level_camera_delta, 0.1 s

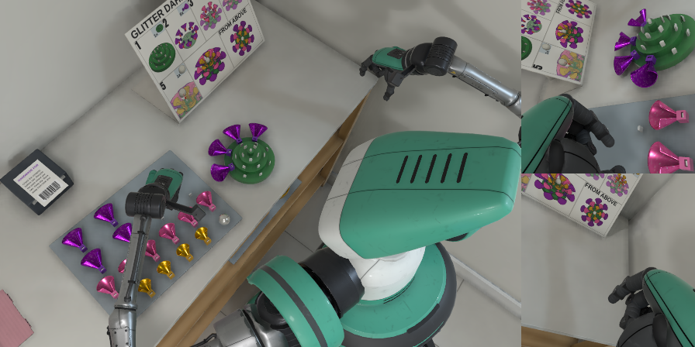R 362 905 714, 1 100 0, -59 1 81, 52, tips 15 1 125, 15 92 126, 6 43 74, -10 40 66, -22 39 59. L -135 1036 436, -4 100 0, -20 0 -98, 12, tips 15 -28 124, 16 -66 125, 6 -43 74, -10 -40 66, -21 -39 59. Camera 1938, 7 89 44, 100 -8 0

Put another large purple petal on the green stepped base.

R500500500500500500500t501500499i500500500m500500500r500500501l500500500 L447500453499532498499t500500500i500500500m500500500r500500500l500500500
